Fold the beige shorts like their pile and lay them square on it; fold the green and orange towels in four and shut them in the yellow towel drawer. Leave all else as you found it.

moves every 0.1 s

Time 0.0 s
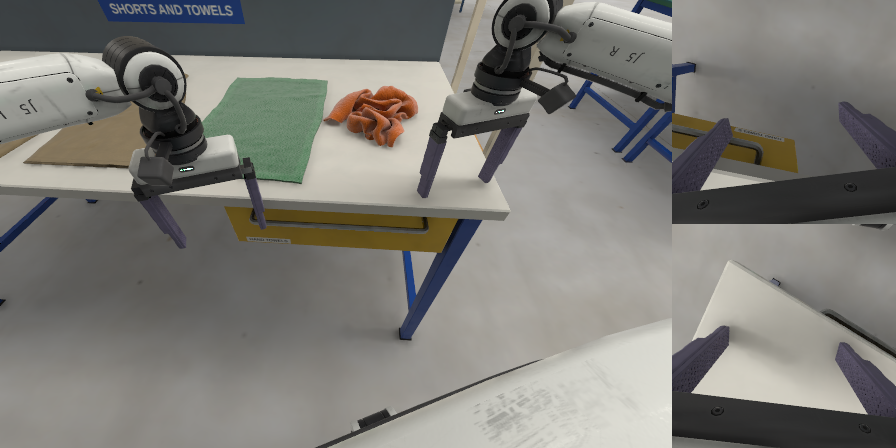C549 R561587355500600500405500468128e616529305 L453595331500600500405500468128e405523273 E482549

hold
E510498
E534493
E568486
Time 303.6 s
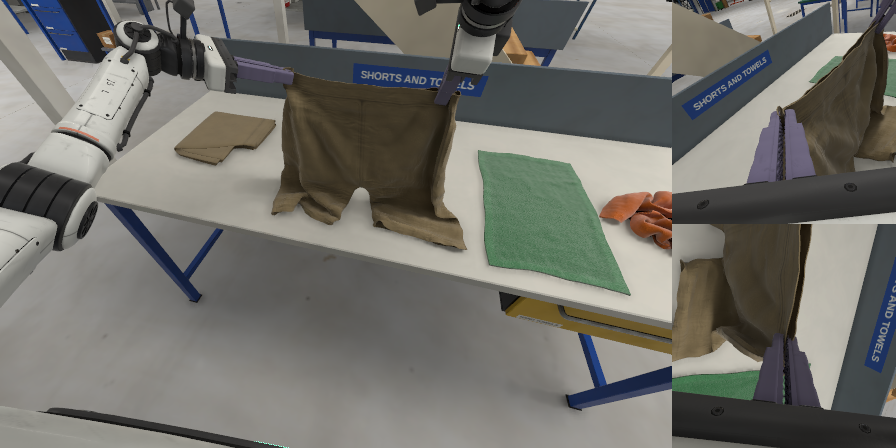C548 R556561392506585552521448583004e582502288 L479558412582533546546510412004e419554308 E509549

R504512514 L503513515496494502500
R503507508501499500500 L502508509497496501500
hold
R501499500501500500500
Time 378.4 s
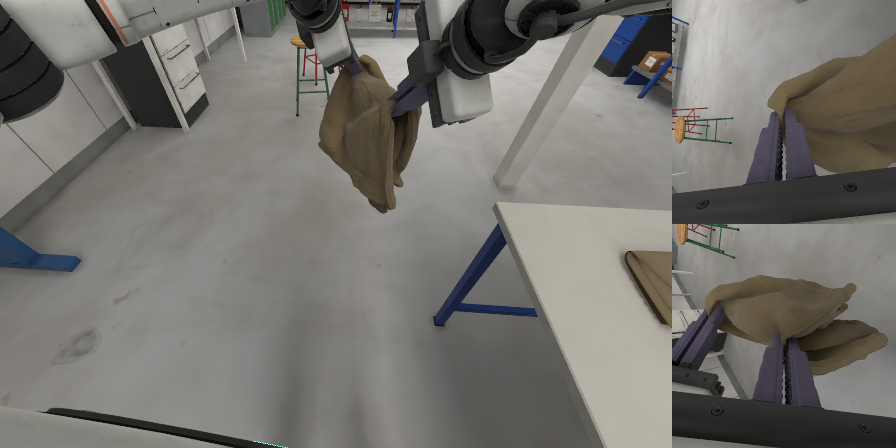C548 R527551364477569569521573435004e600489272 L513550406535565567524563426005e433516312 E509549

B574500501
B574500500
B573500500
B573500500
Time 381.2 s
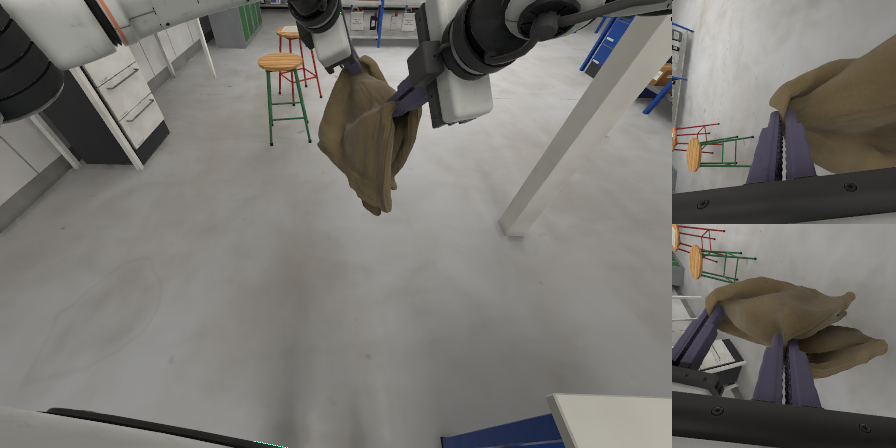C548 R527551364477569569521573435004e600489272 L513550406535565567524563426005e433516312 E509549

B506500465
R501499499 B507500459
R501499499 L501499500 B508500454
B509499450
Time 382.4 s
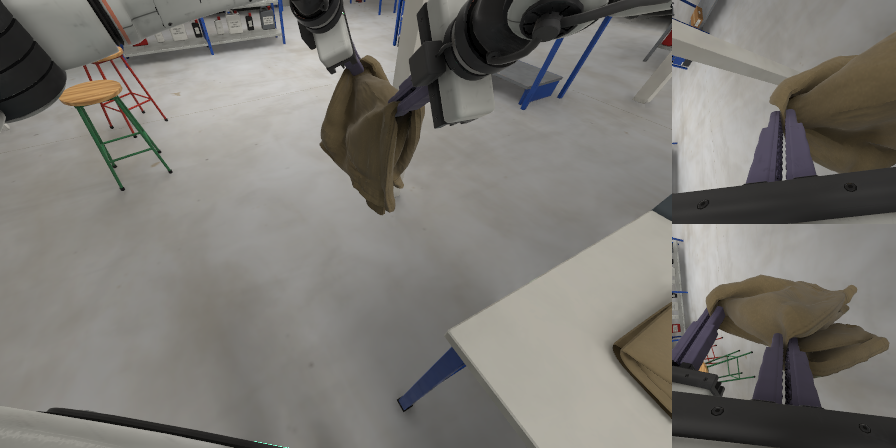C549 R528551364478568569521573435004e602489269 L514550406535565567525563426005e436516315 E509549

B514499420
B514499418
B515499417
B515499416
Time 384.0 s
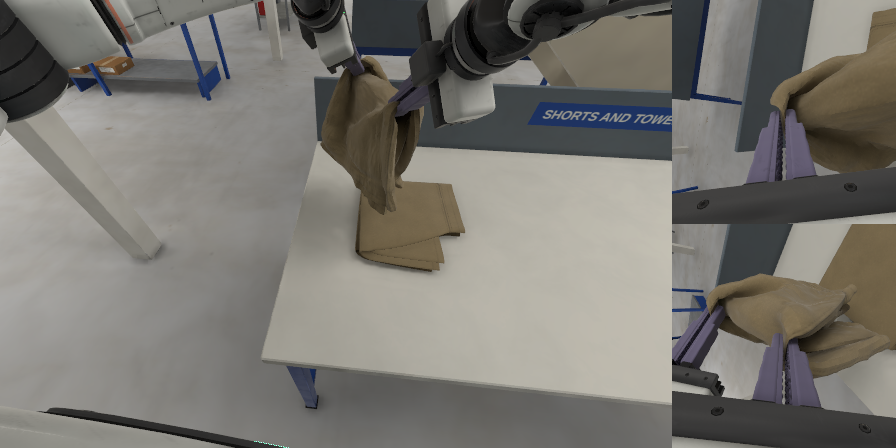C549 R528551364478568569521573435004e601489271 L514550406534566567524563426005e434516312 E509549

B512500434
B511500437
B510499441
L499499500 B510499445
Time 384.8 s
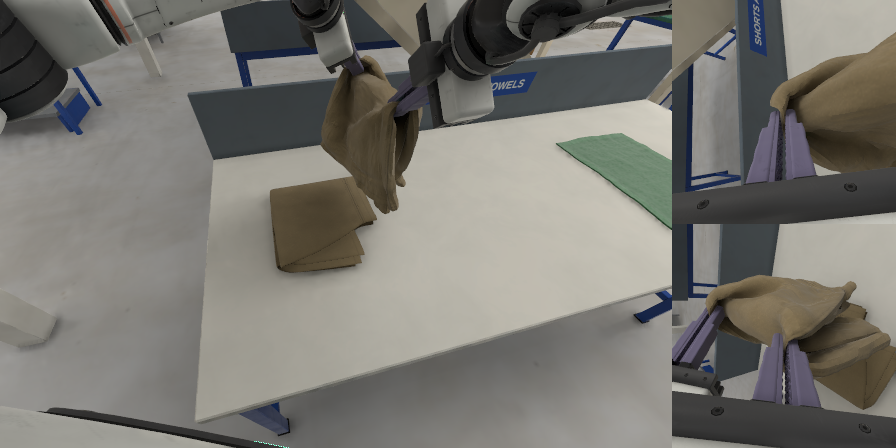C548 R528551364478568569521573435004e600489272 L514550406534566567524563426005e434516312 E509549

B506500469
B504500475
R499499499 L499499500 B503500480
R499499499 B503500486
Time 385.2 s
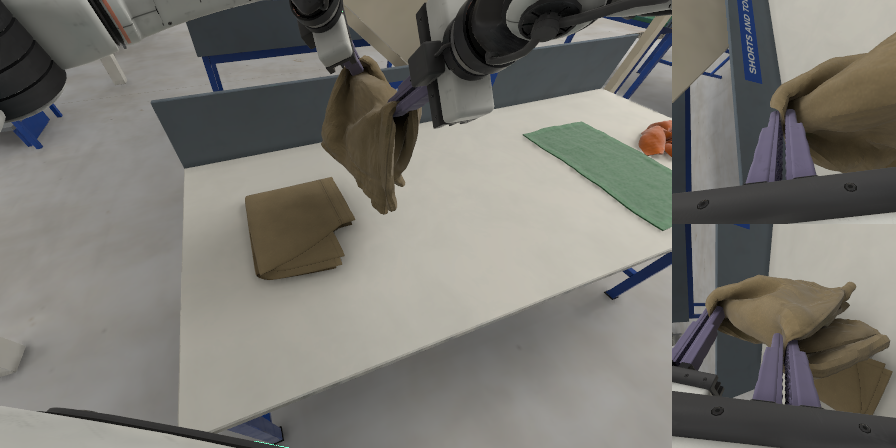C548 R527551364478568569521573435004e600489272 L514550406534566567524563426005e433516312 E509549

R499499500 L498499500 B502500491
hold
hold
hold
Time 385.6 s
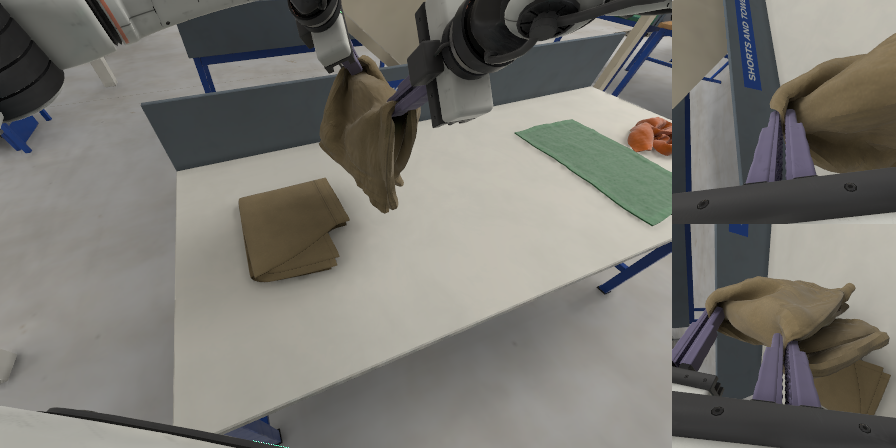C548 R527551364478568569521573435004e600489272 L513550406534566567524563426005e433516312 E509549

hold
R500500500
hold
hold
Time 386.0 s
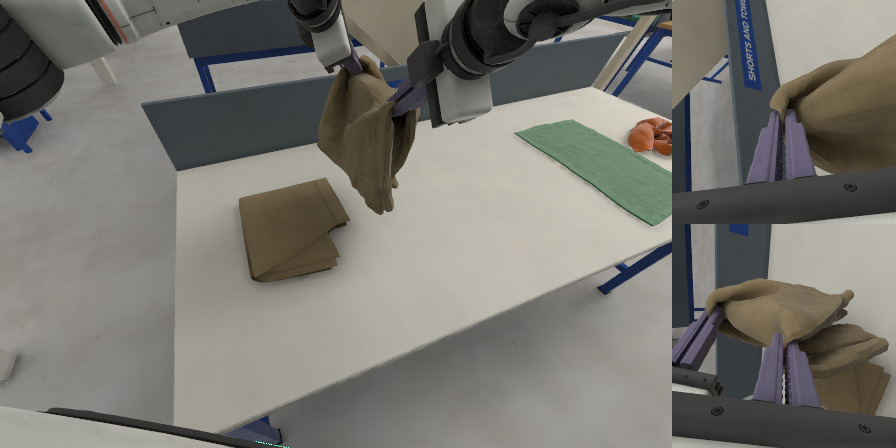C548 R527551364478568569521573435004e600489272 L513550406534566567524563426005e433516312 E509549

hold
hold
hold
hold
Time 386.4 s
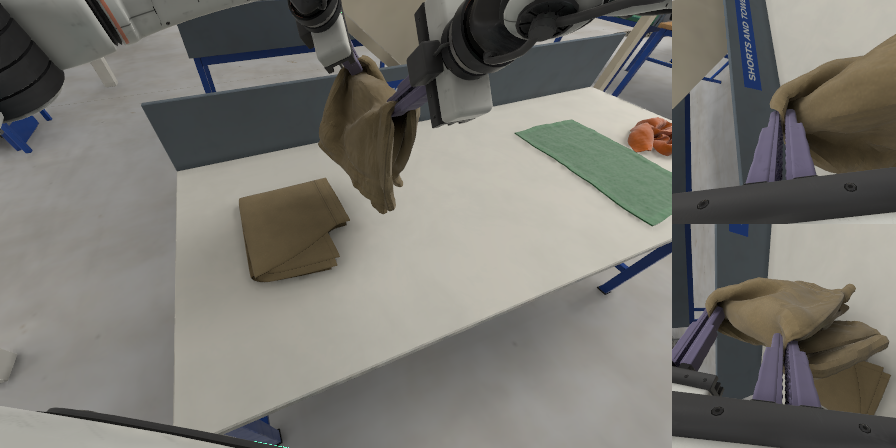C548 R527551364478568569521573435004e600489272 L513550406534566567524563426005e433516312 E509549

hold
hold
hold
hold
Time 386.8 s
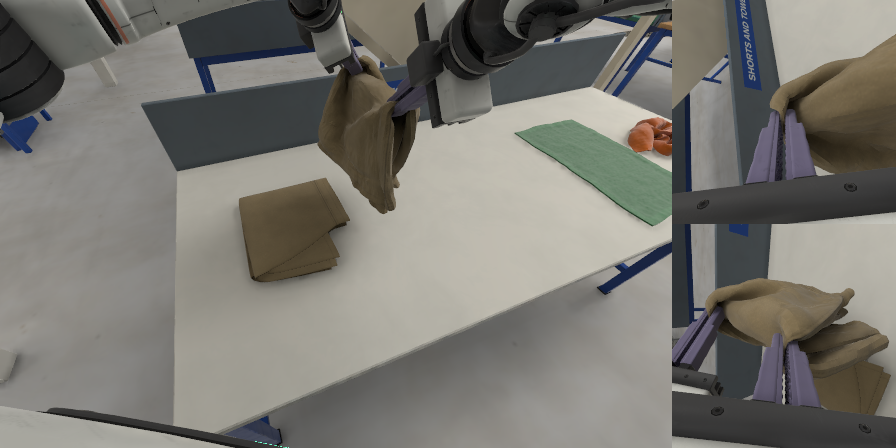C548 R527551364478568569521573435004e600489272 L513550406534566567524563426005e433516312 E509549

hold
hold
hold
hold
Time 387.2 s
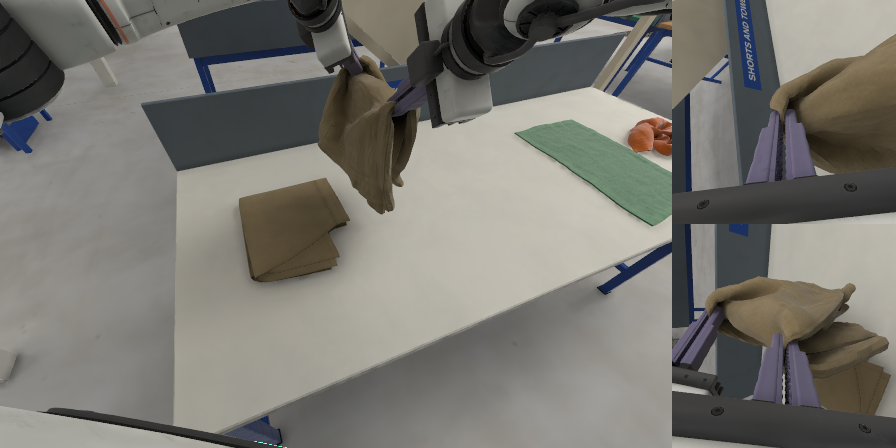C548 R527551364478568569521573435004e600489272 L513550406534566567524563426005e433516312 E509549

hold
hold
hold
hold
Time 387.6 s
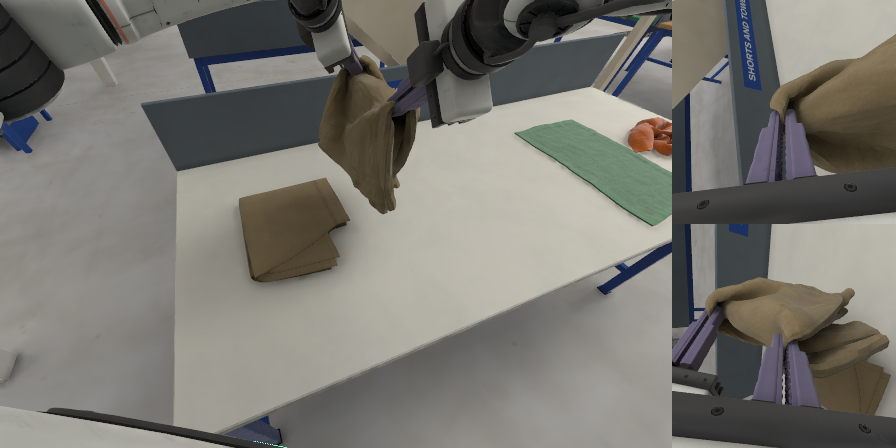C548 R527551364478568569521573435004e600489272 L513550406534566567524563426005e433516312 E509549

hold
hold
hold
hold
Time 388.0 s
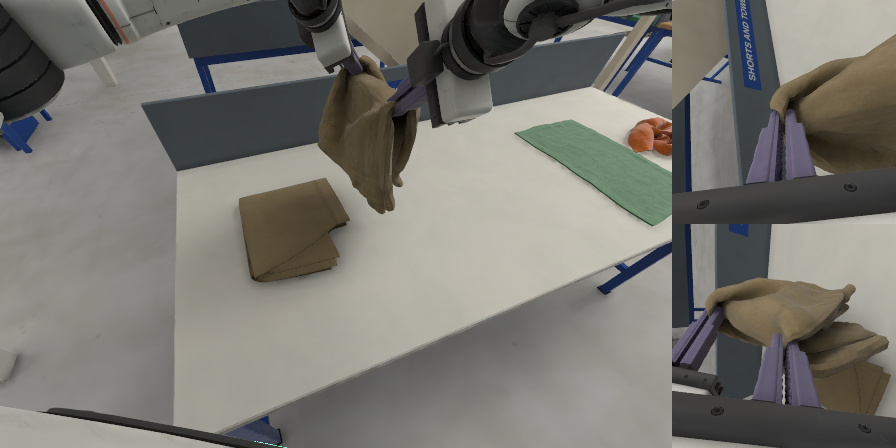C548 R527551364478568569521573435004e600489272 L513550406534566567524563426005e433516312 E509549

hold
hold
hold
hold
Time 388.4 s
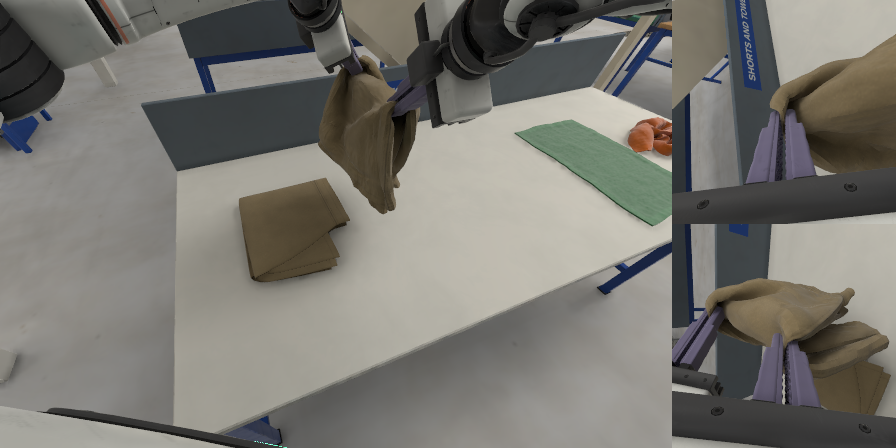C548 R527551364478568569521573435004e600489272 L513550406534566567524563426005e433516312 E509549

R499502501 L498502501498500497500
R497504503 L496505503496500493500
R496506504500499500500 L494506505495501491500
R496506505 L494506506495501489500
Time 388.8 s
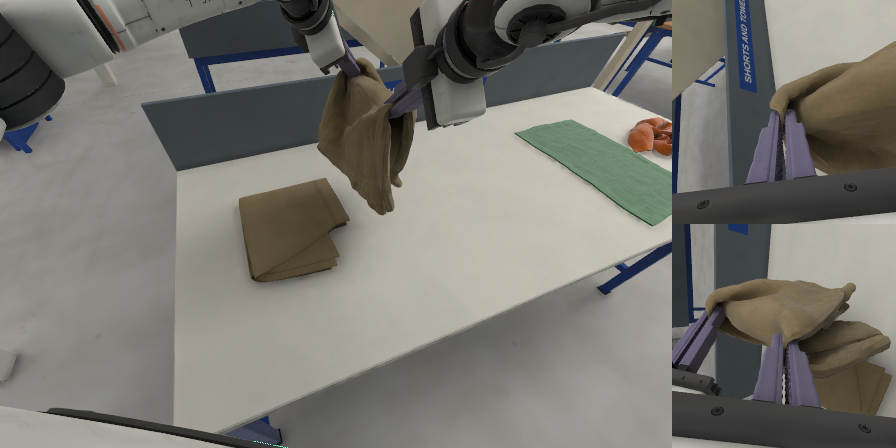C548 R526553365478569569521573435004e599489273 L512552407540566564529557423005e431519312 E509549

R496507506500499500500 L494508506494501488500
R495508506500499500500 L493509506493501486500
R494509506500498500500 L492509507493501485500
R494509507 L492509508492501485500
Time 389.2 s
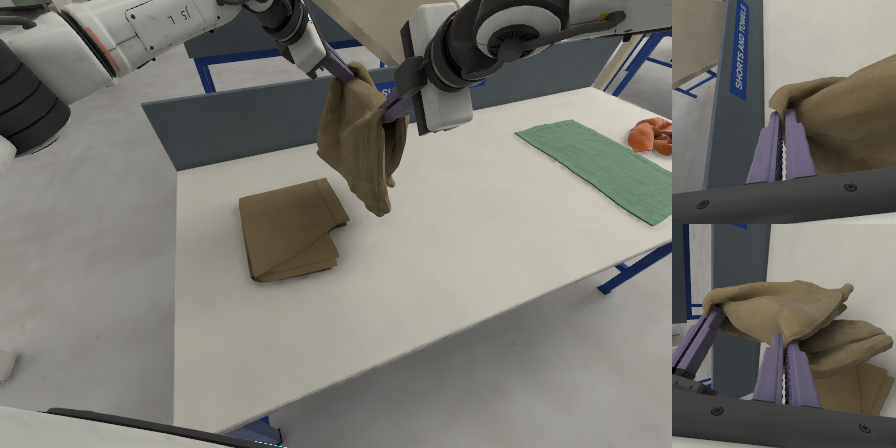C548 R524557368476569569523573435004e597492276 L509556410554562557538543418005e427526313 E509549

R494509507 L491509508492501485500
R494509506500499501500 L492508507493501485500
R495507505 L492507506494500487500
R496506505500499500500 L494506505494500489500
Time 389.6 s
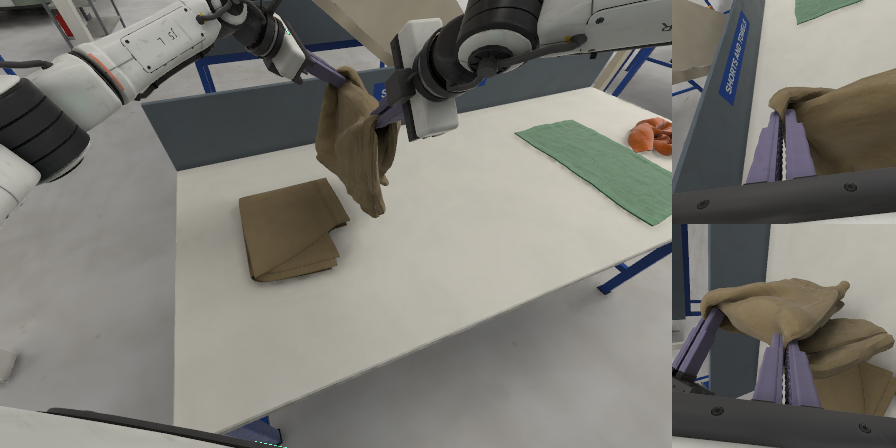C549 R522561370475569568523573435004e595494279 L505560413567555549544524413005e426534313 E509549

R497506504 L496504504495500490500
R497504503500499500500 L496504504496500492500
R498502501 L497502503498500495500
L499500501
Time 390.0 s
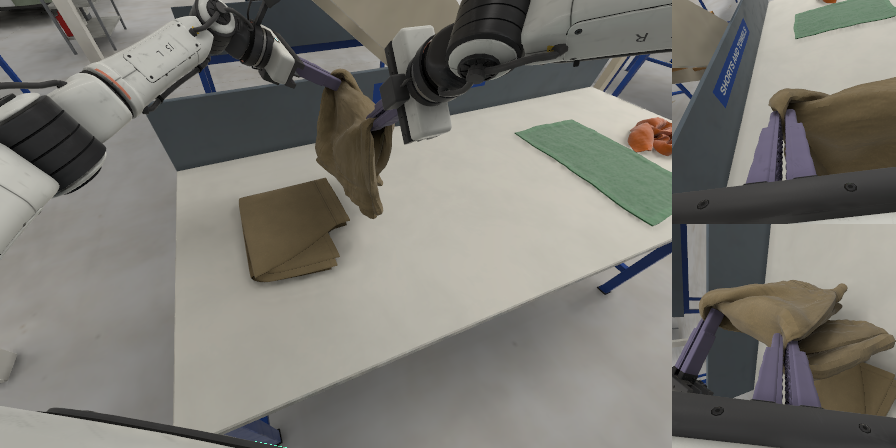C549 R520563372474569568524573436004e594496281 L503562414574550546546514412005e428538313 E509549

hold
hold
hold
hold
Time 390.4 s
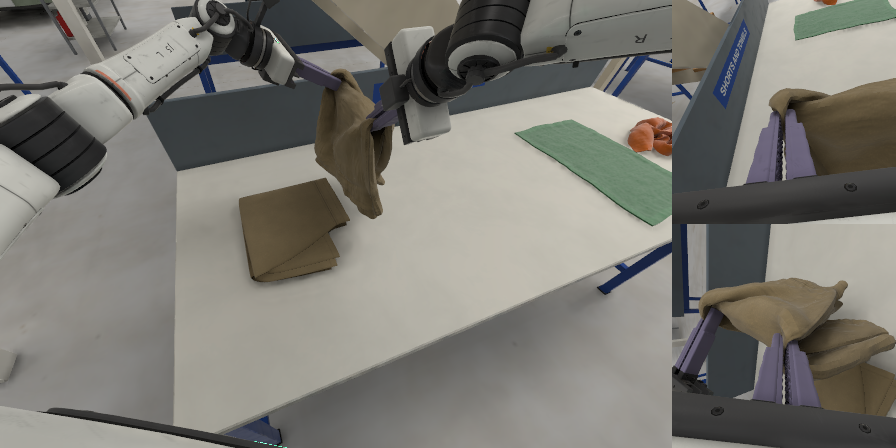C548 R520563372474569568524573436004e594496281 L503562415574550546546514412005e428538313 E509549

hold
hold
hold
hold
hold
